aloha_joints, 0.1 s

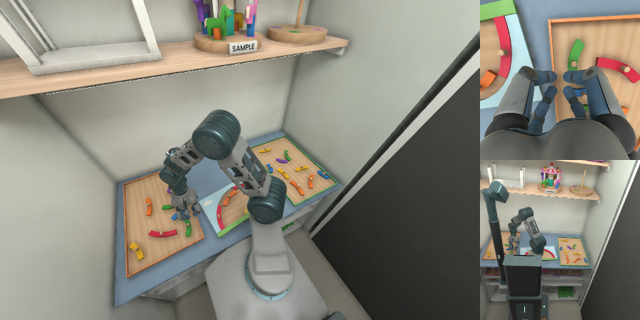R joints 25 -70 27 117 -8 41 6, 415 186 70, -13 1 -99, 71 69 -9, 24, tips 0 -21 157, 22 0 157, 0 22 158, -22 0 158. Torso joints 571. Base. Camera 11 128 783, 62 -30 -73, -44 -90 0
[0.431, -1.218, 0.475, 2.039, -0.132, 0.712, 0.102, 0.15, 0.000, -0.021, 0.157, 0.022, 0.000, 0.157, 0.000, 0.022, 0.158, -0.022, 0.000, 0.158, 0.571, 0.000, 0.000, 0.000]

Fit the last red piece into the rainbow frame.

[0.412, -1.260, 0.497, 1.998, -0.119, 0.715, -0.011, 0.15, 0.000, -0.021, 0.157, 0.022, 0.000, 0.157, 0.000, 0.022, 0.158, -0.022, 0.000, 0.157, 0.571, 0.000, 0.000, 0.000]
